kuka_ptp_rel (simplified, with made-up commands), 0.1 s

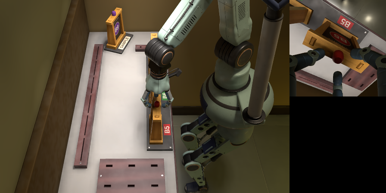R joints -35 1 123 -8 49 -50, 294 196 207, 2 -2 -100, 0 100 -2, 49, tips 0 -34 146, 28 17 146, -27 16 146. Torso joints 269. Base. Camera 336 952 1095, 0 -66 -75, -100 0 -1

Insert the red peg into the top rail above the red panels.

PTP_REL {A1 0.01, A2 -1.20, A3 -1.71, A4 0.69, A5 3.00, A6 -0.70}
GRIP(61.8)
